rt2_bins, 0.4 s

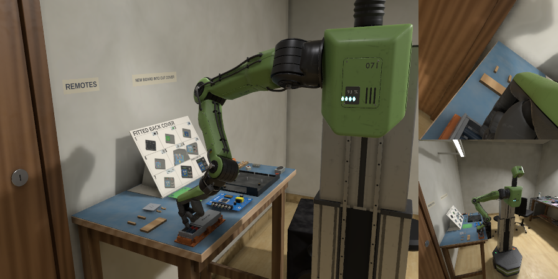R 130 -468 42, 2 -7 -100, -1 -100 7, 0, tips 21 44 80, 17 48 124, 6 43 75, -10 41 66. Base. Camera 973 80 534, -85 -47 -22, -48 88 -3

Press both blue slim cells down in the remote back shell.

0 129 127 125 128 128 128 255 128 128 128 128 128 128 128 128 128 128 128 128 128 128 128
